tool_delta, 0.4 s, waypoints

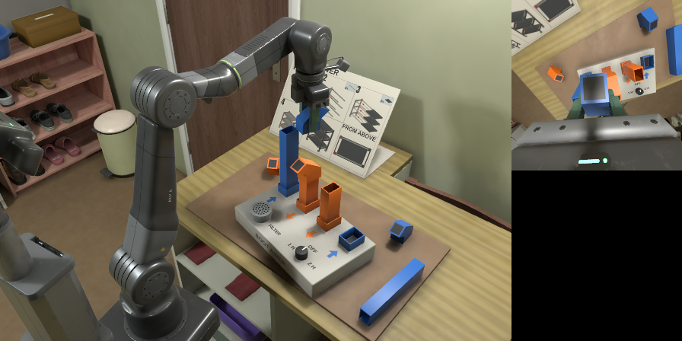R 107 640 989, 0 100 0, 40 0 -91, 37. Base. Camera 956, -3 62 78, 100 5 0

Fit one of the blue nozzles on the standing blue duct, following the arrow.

R468461503500500478490
